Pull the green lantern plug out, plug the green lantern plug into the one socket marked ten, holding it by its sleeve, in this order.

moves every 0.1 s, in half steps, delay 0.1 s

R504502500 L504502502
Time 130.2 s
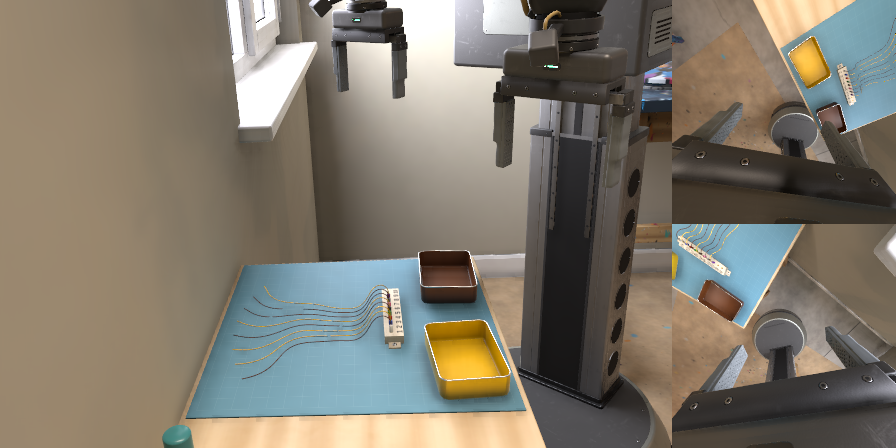C523 R508553504500600500428500570110e481457550 L552558408500600500428500570110e616473414

R504504500 L504506500
R504514500e484524518 L504516500e469514511
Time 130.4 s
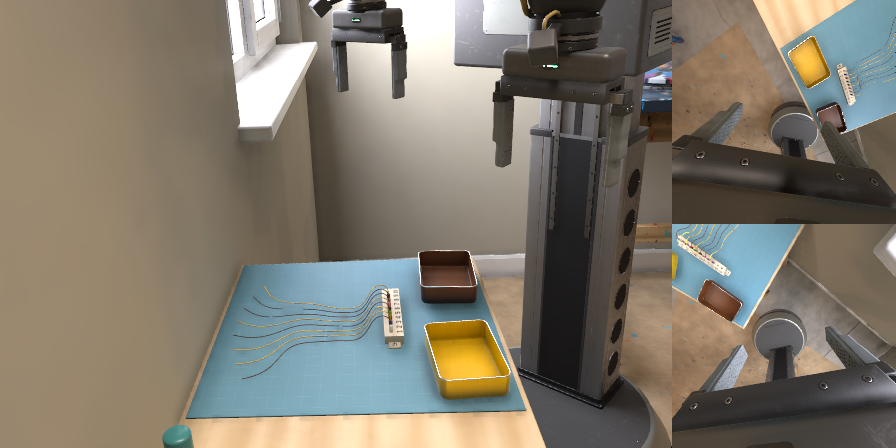C523 R508553504500600500428500570110e481457550 L552558408500600500428500570110e616473414

R504530500e484538518 L504532500e471530511
R504544498e484552516 L504546500e469542511
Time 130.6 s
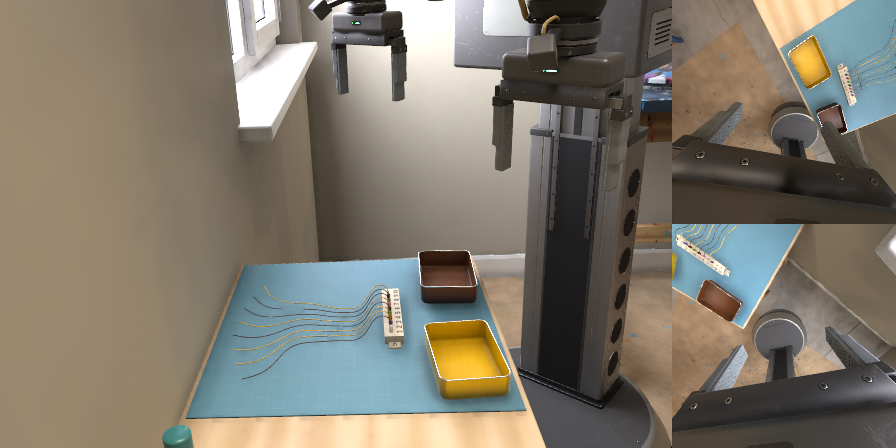C523 R508555504500600500428500570110e480458550 L552560408500600500428500570110e615474413

R504554498e482558514 L504556498e469548509
R504552498e482558514 L504552498e469548511
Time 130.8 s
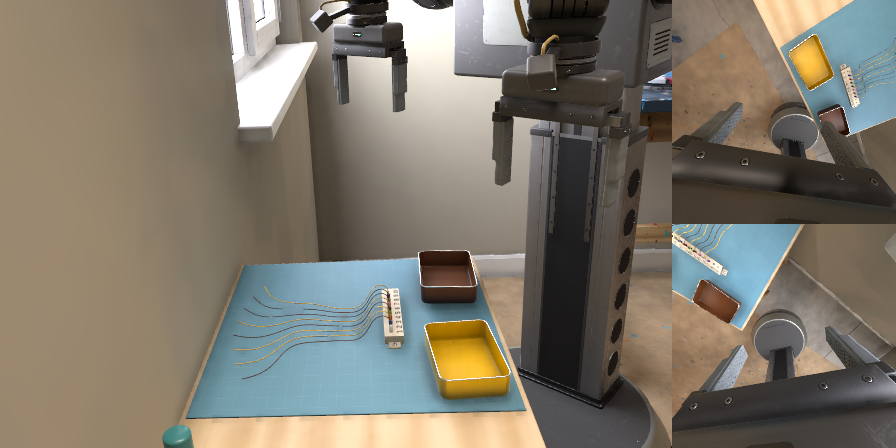C523 R508561504500600500428500570110e480465549 L552567408500600500428500570110e615481413

R504548500e484554518 L504546500e471544511
R504542500e486552519 L504542502e471542513
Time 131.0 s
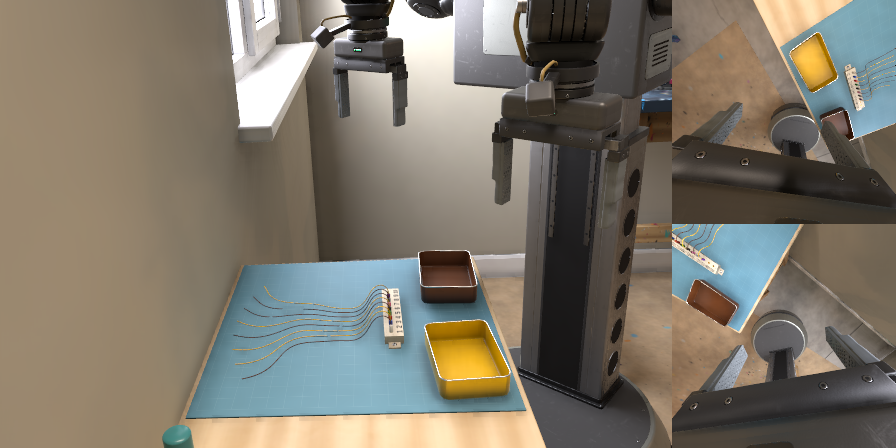C523 R508565504500600500428500570110e480467549 L552571408500600500428500570110e615483413

R504546500e484554518 L504546502e471544511
R504546500e484554518 L504548500e471544511
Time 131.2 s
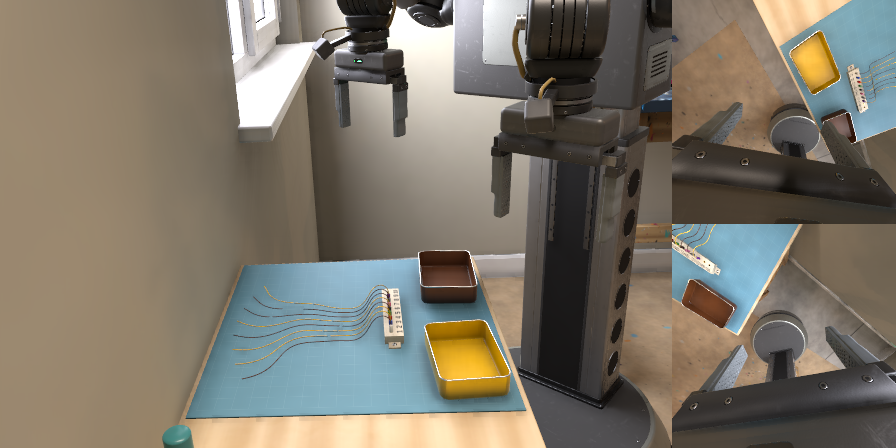C523 R508569504500600500428500570110e480472549 L552575408500600500428500570110e615488413

R504544498e484552518 L504546498e471542511
R504542498e486550519 L504544498e471542511
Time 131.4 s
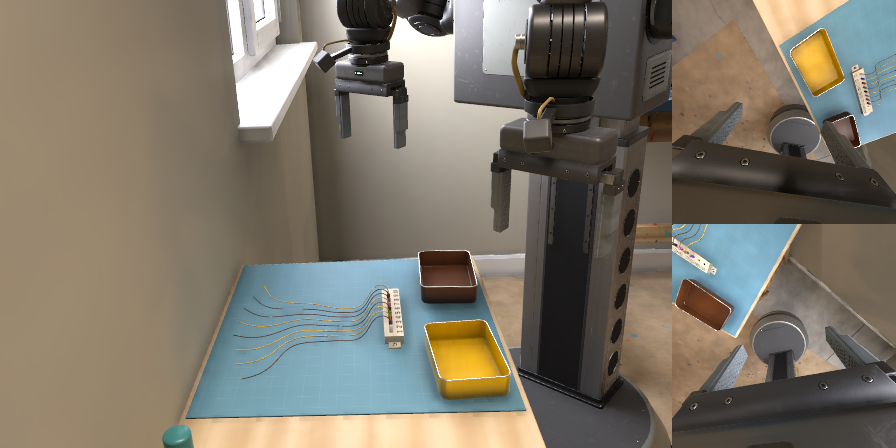C523 R508574504500600500428500570110e480476549 L552580408500600500428500570110e615492413

R504544500e484552518 L504544500e471544511
R504544500e484552518 L504544500e471542511
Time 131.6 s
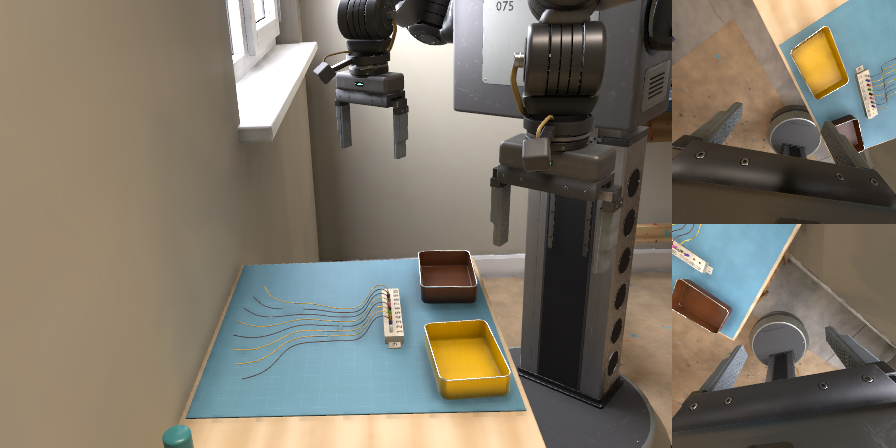C523 R508578504500600500428500570110e480481549 L552584408500600500428500570110e615497413

R504538500e486550519 L504540500e473538511
R504530500e488542523 L504530500e472532513
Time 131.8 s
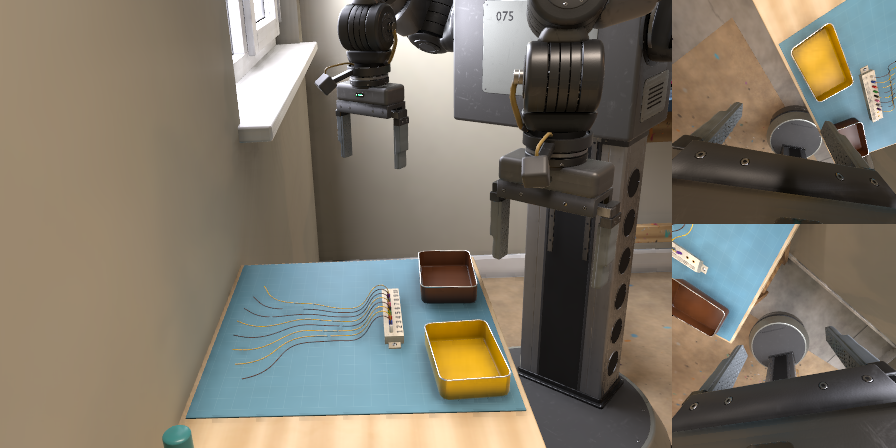C523 R508583504500600500428500570110e480485549 L552588408500600500428500570110e615501413

Re488526523
hold
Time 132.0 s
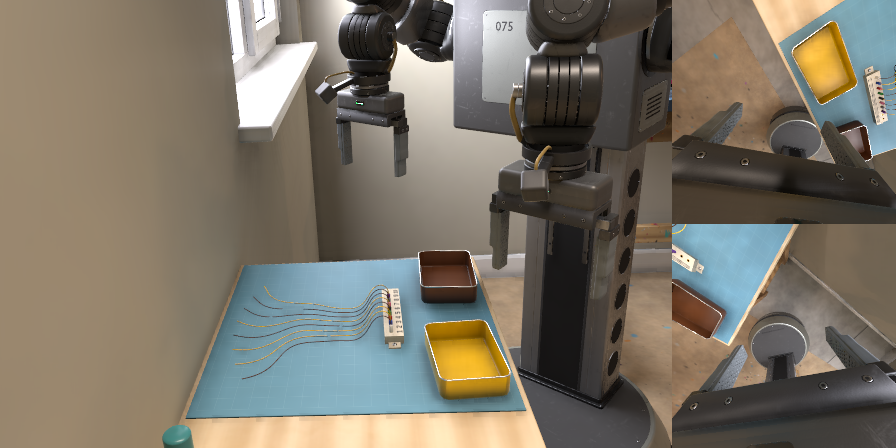C523 R508585504500600500428500570110e480489550 L552591408500600500428500570110e615505414

hold
L504504500
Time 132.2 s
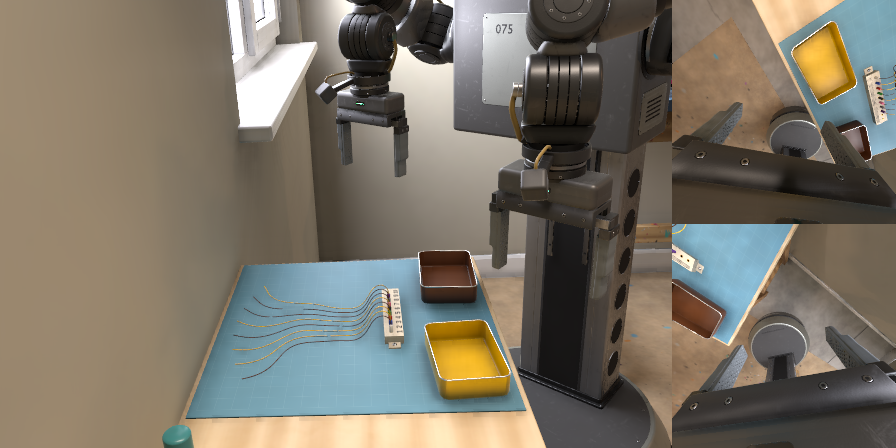C523 R508585504500600500428500570110e480489550 L552590408500600500428500570110e615505414

R502504498
hold
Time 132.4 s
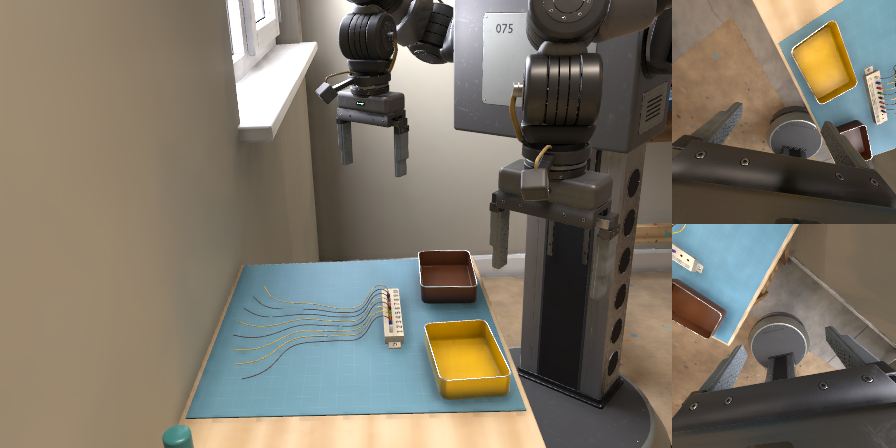C523 R508585504500600500428500570110e480489550 L552591408500600500428500570110e615505414

L500504502500504502460
R504500500 L495504506502512504460
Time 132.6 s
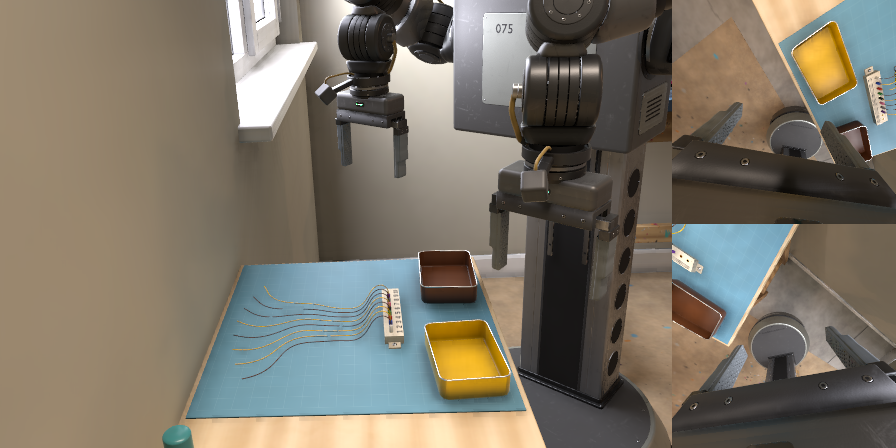C523 R508585504500600500428500570110e480489550 L552591408500600500429500570110e615505414

L489506509503520506460
L481506512503530510460
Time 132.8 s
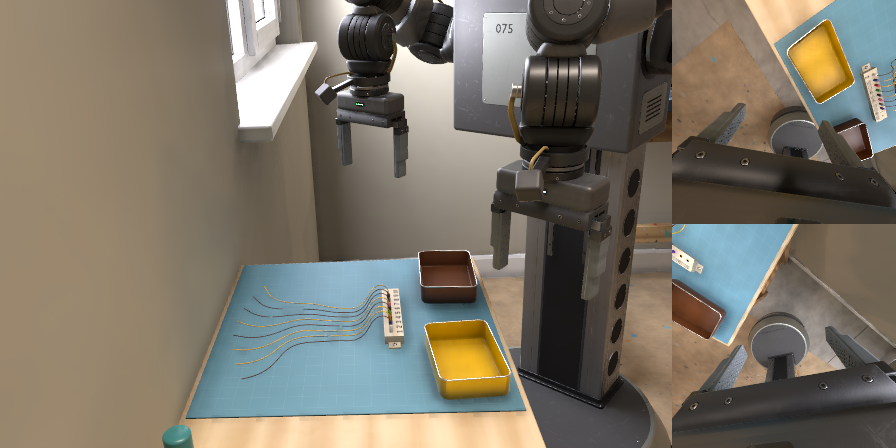C523 R508585504500600500428500570110e480489550 L551591409498600501432498574095e615505414

L474508515503536512460
L472508517503538512460
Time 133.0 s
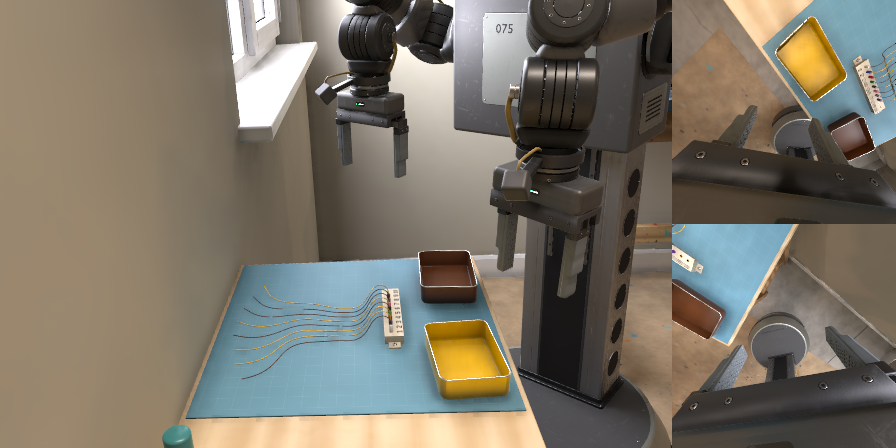C523 R508585504500600500428500570110e480489550 L549592410495600502441495581066e616506413

L472508519505538513460
L470506519505538513470
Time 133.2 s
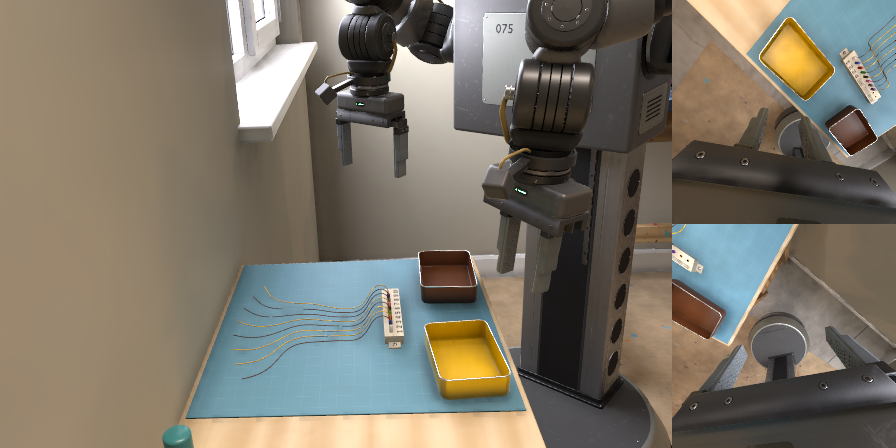C523 R508585504500600500428500570110e480489550 L545592412491600504452492588037e615507413

L470508519505538513500
L470508519503538512500e462502514
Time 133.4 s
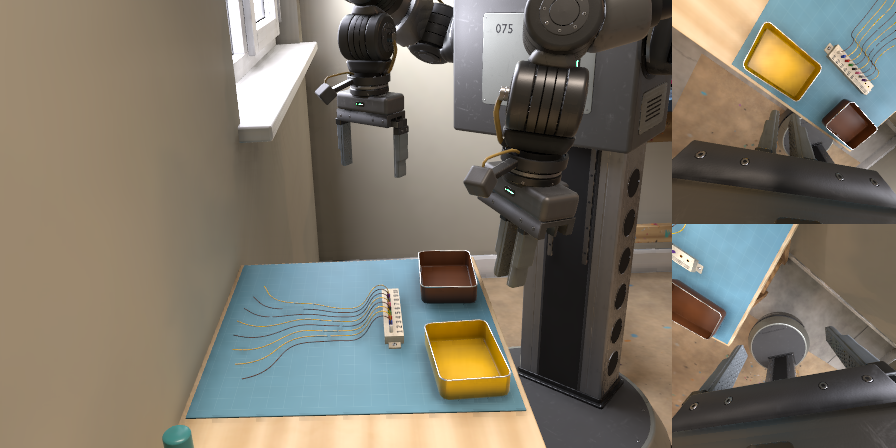C523 R508585504500600500428500570110e480489550 L542593414488599507465489593014e615508413

L472508519503538512500e462502514
L472506519503538514500e460504514
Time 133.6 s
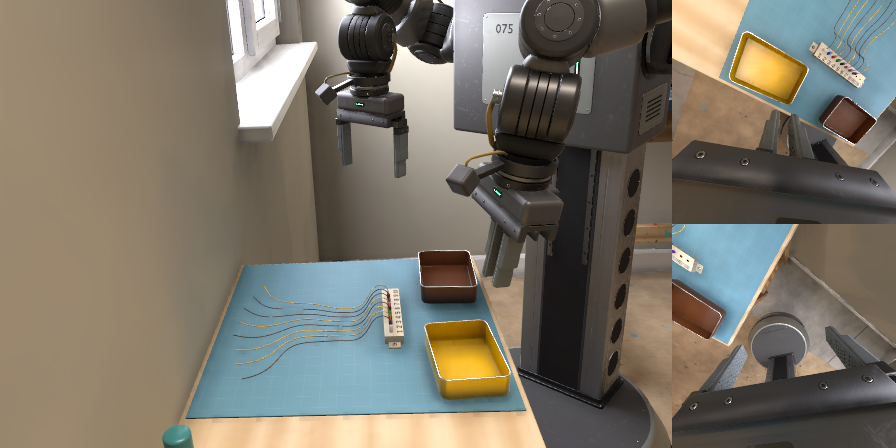C523 R508585504500600500428500570110e480489550 L539594416485598510478487597014e613508413

L472508519505538513500
L472508519505538513500
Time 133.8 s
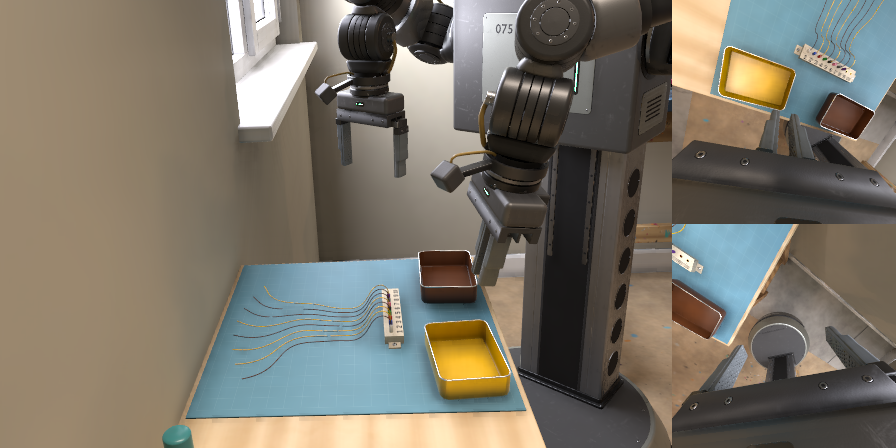C523 R508585504500600500428500570110e480489550 L535594418482597515496484599014e612509414

L472508519505538513500
L472508519505536513500
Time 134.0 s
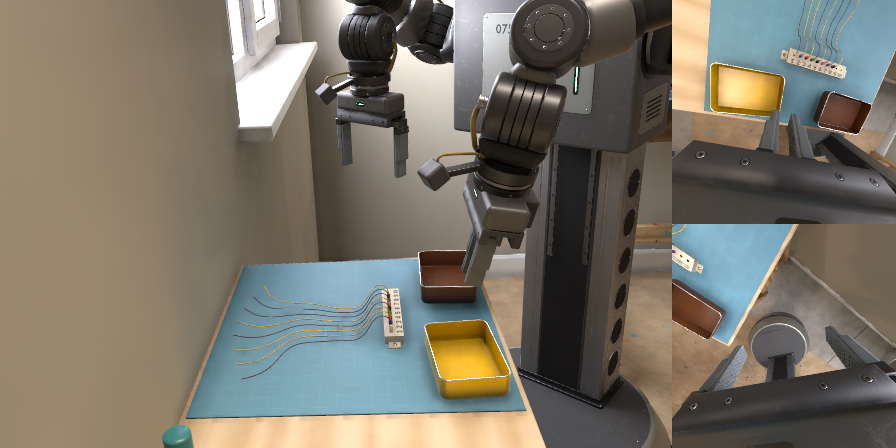C523 R508585504500600500428500570110e480489550 L532595420481596518506483598014e611509414

L472510519505536513500
L472510521503538512500
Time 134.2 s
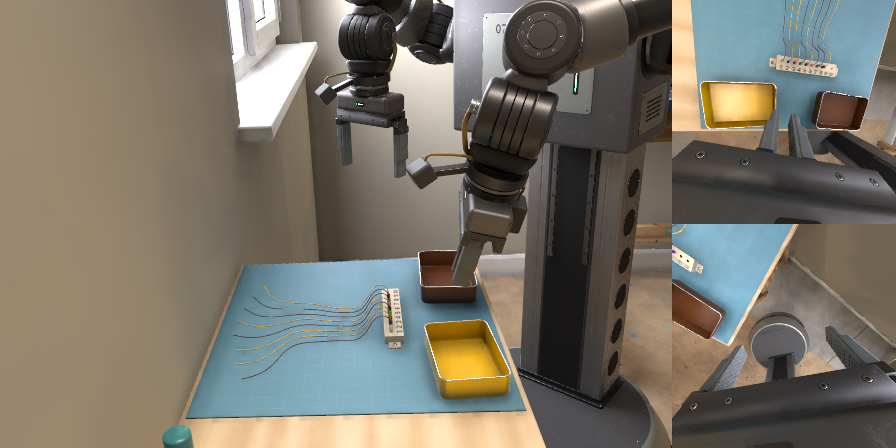C523 R508585504500600500428500570110e480489550 L529595422479595522520482596014e609511414

L474510521503538514500
L474510519503538514500
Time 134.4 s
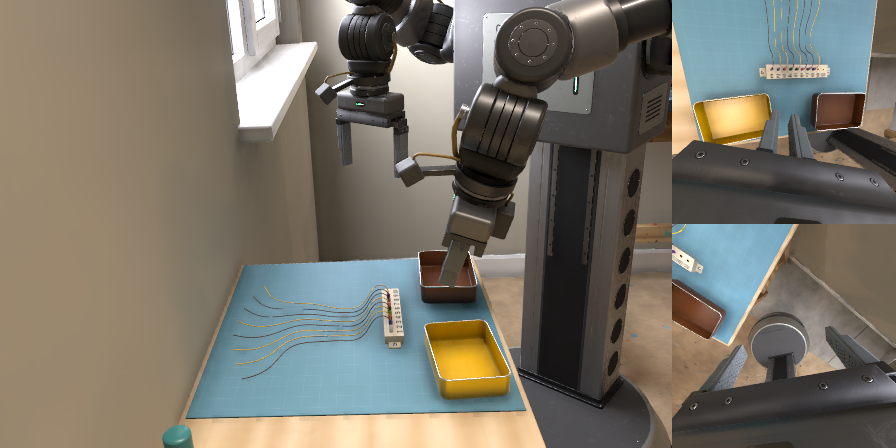C523 R508585504500600500428500570110e480489550 L526596424479594526533482593014e606512415

L474510519505538513500
L474510519505538513500
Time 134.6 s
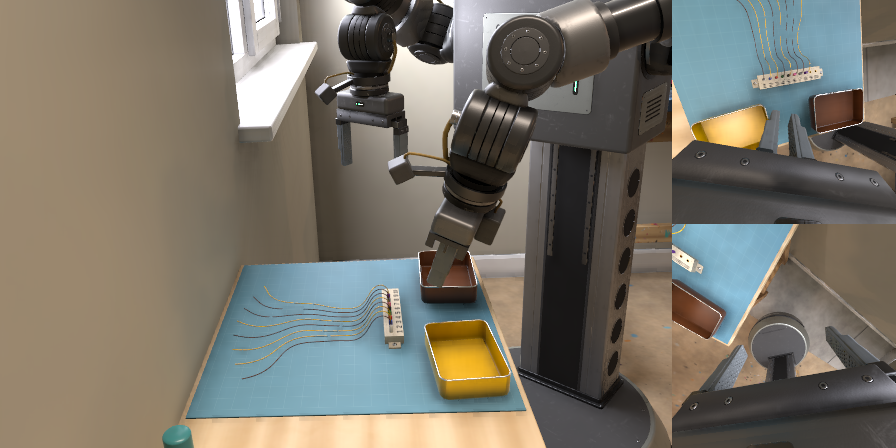C523 R508585504500600500428500570110e480489550 L523597426478593530546483587014e604513416

L474510519505536513500
L476510520503536512500
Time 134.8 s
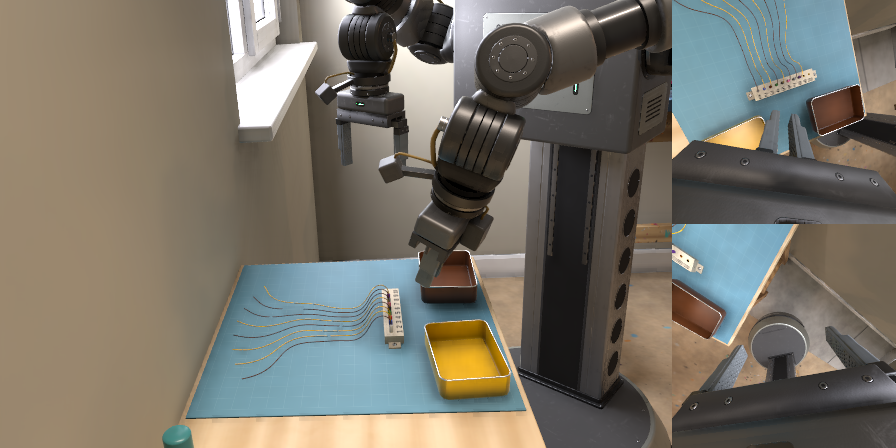C523 R508585504500600500428500570110e480489550 L520598428478591535558483580014e601514417

L476512520503538512500
L476512520503538512500
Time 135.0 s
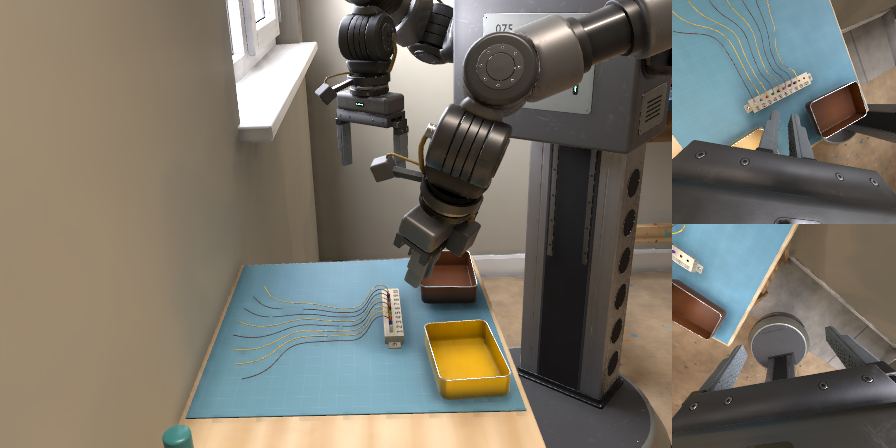C523 R508585504500600500428500570110e480489550 L516599430480590540571486569014e595516420

L476514520505538513500
L478514520505538513500
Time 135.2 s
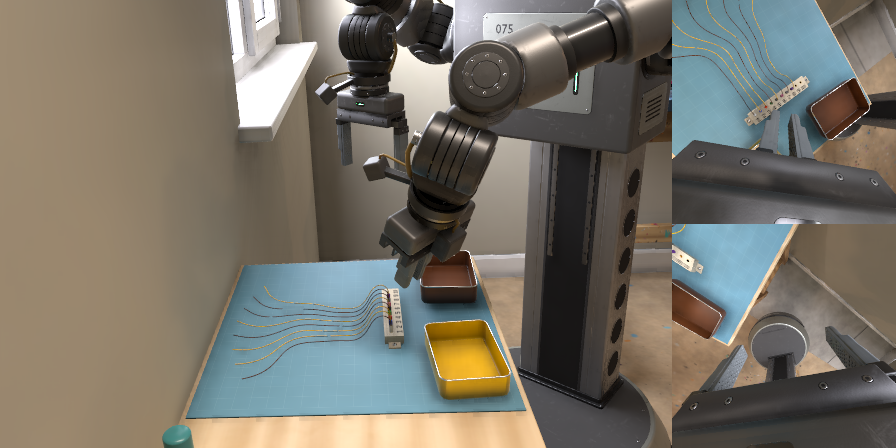C523 R508585504500600500428500570110e480489550 L513600432482588544581488558014e591518422

L480516518505536513500
L480516518503536512500
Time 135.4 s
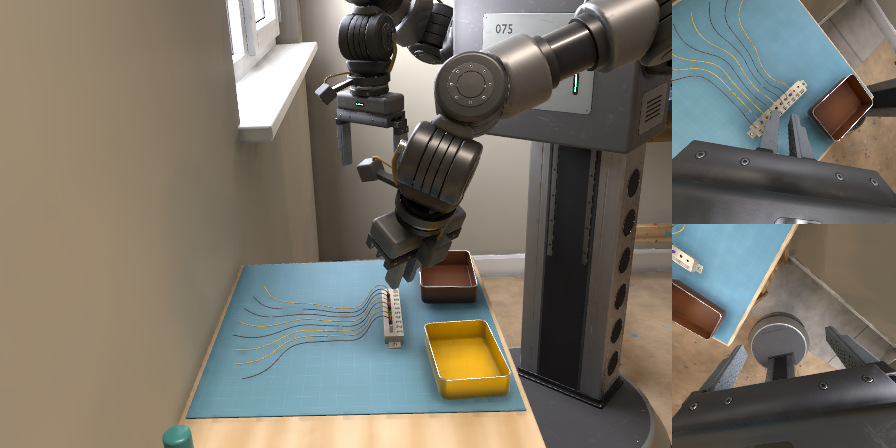C523 R508585504500600500428500570110e480489550 L511601433484587547586490549014e589519423

L482520516503536512500
L486522515503536512500
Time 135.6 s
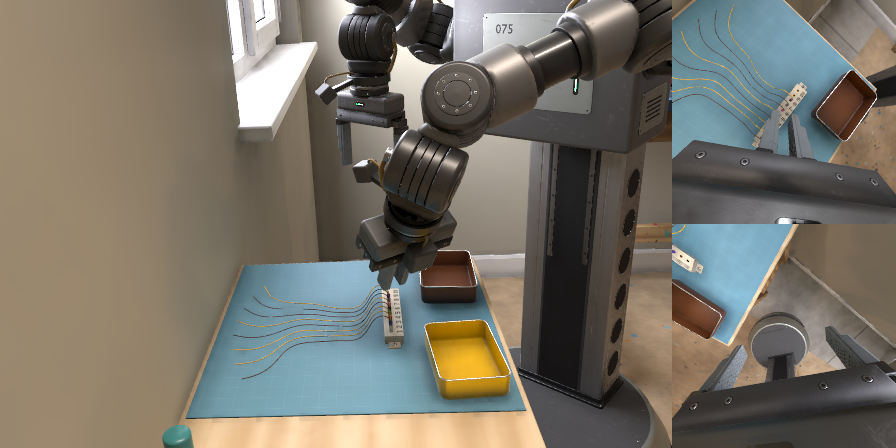C523 R508585504500600500428500570110e480489550 L509603435486586550592493538014e585521426

L493520511503532510500
L499516508503526508500
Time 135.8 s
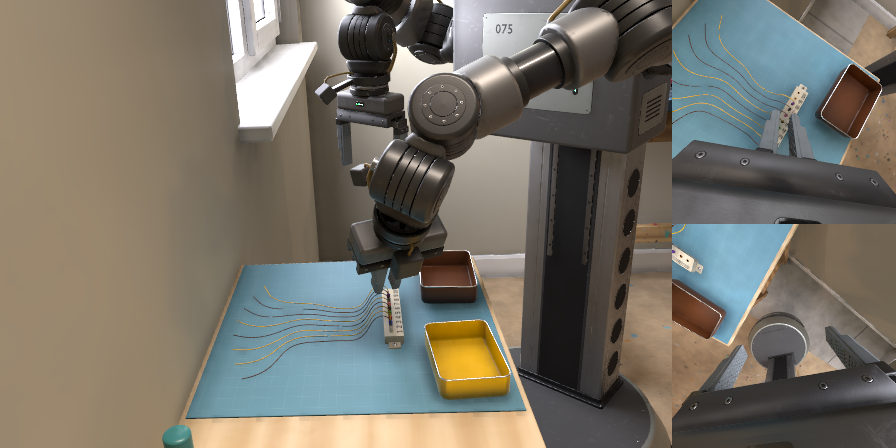C523 R508585504500600500428500570110e480489550 L507605436489585552597497526014e581523429

L504512504501516506500
hold
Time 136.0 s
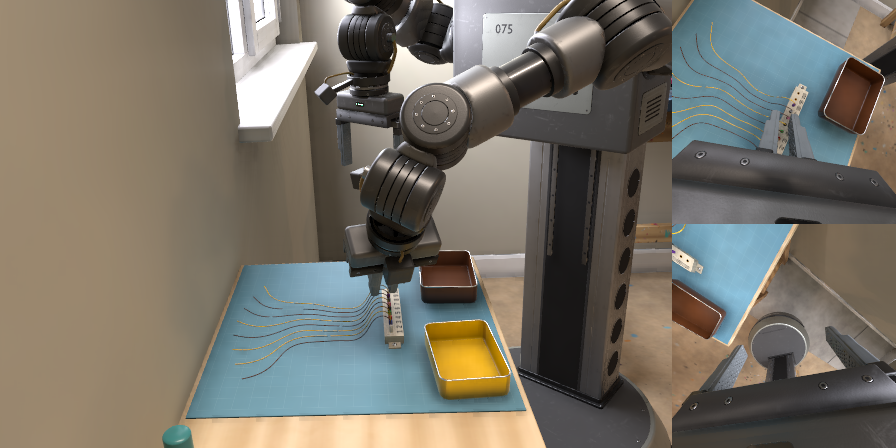C523 R508585504500600500428500570110e480489550 L506607437492584554599499517014e578526431

L506506503500502500500
hold
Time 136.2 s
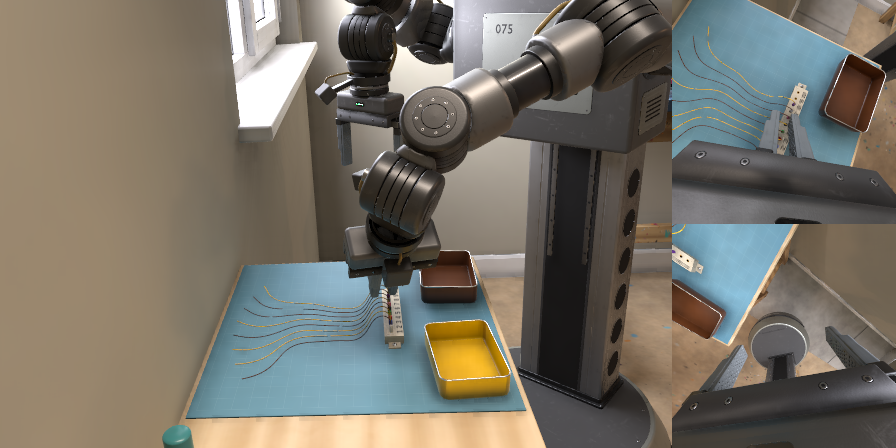C523 R508585504500600500428500570110e480489550 L507607437492584554599500516014e578526431

L506502503500500500500
hold
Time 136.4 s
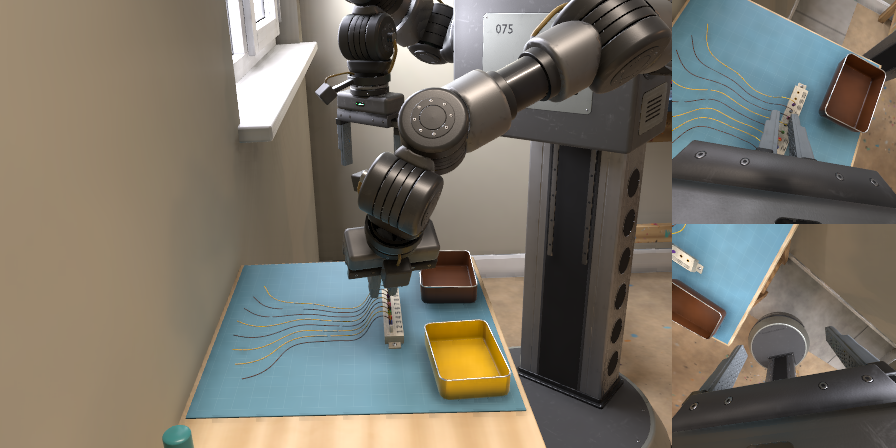C523 R508585504500600500428500570110e480489550 L506607437492584554599499515014e577527432

hold
L506502501
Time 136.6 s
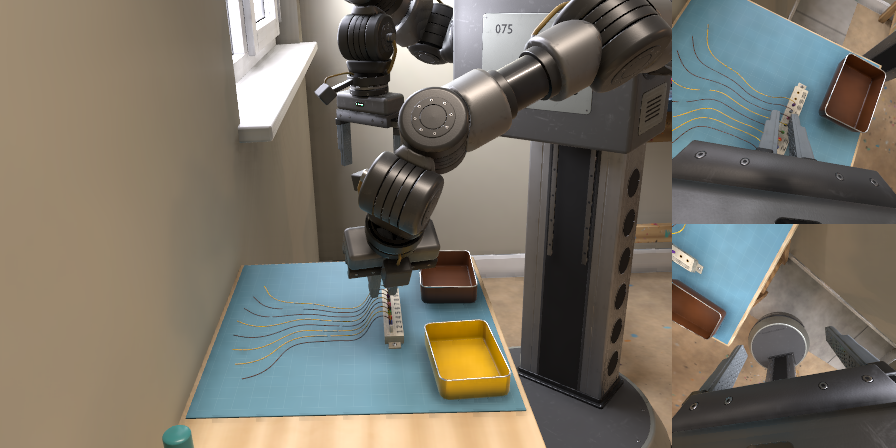C523 R508585504500600500428500570110e480489550 L506607437492584554599499516014e578526432

hold
hold
hold
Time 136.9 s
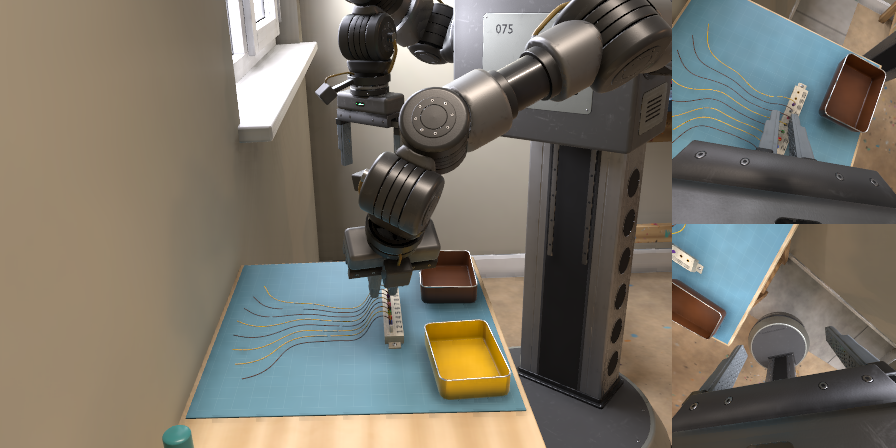C523 R508585504500600500428500570110e480489550 L506607437492584554599499516014e577527432

hold
L508502501
L510502501
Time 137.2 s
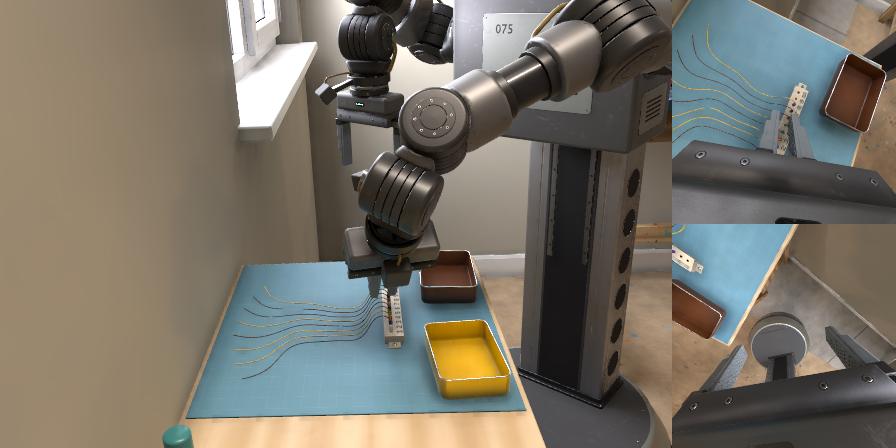C523 R508585504500600500428500570110e480489550 L506607437492584554599499516014e577527432

L510502501
hold
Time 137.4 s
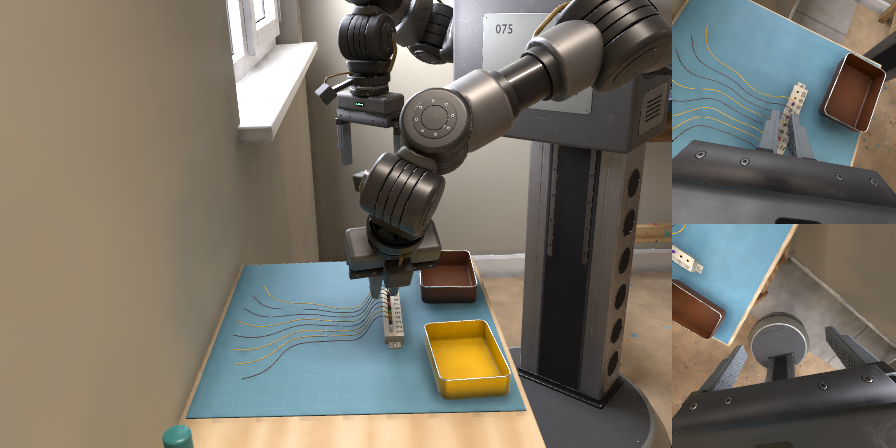C523 R508585504500600500428500570110e480489550 L507607437492584554599499516014e578526431

hold
hold
L510504499
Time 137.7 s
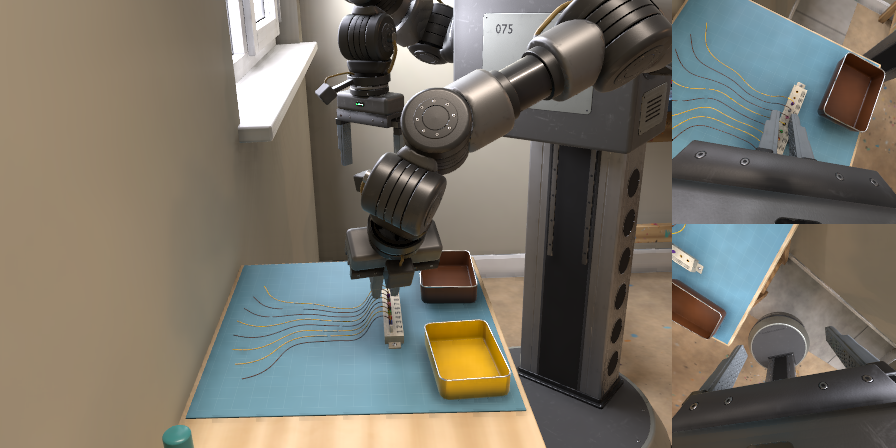C523 R508585504500600500428500570110e480489550 L507607437492584554599499516014e578526431

L514506497500502502500
L514508497
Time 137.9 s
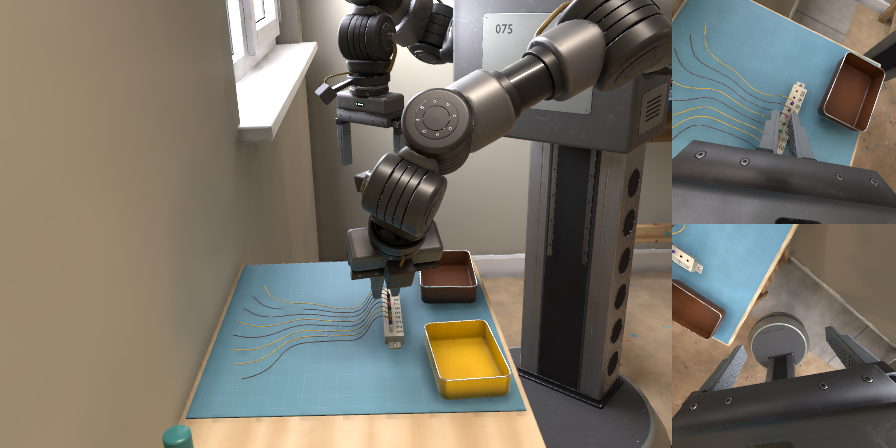C523 R508585504500600500428500570110e480489550 L508608437492584554599499516014e578526431

L510512497
L507516495
